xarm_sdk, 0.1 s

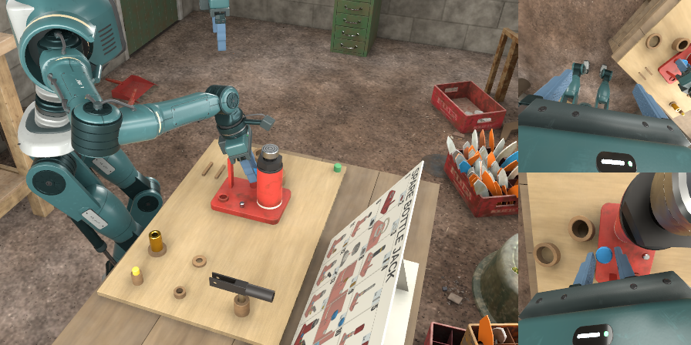R 449 -367 72, 31 -6 -95, -20 -98 0, 35. L 413 -54 287, 0 0 -100, 0 -100 0, 110. Base. Camera 296 -1338 828, 14 78 -61, 99 -17 0
right.set_servo_cartesian([449.3, -367.1, 71.9, -179.9, -18.6, -11.3])
right.set_gripper_position(273)
left.set_servo_cartesian([412.7, -54.2, 286.8, 180.0, 0.0, 0.0])
left.set_gripper_position(850)
base.move(0.0, 0.0, 0.0)

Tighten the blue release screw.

right.set_servo_cartesian([449.8, -368.0, 71.7, -179.9, -18.7, -6.3])
right.set_gripper_position(9)
left.set_servo_cartesian([413.0, -54.1, 286.7, 180.0, 0.0, 0.0])
base.move(0.0, 0.1, 0.0)
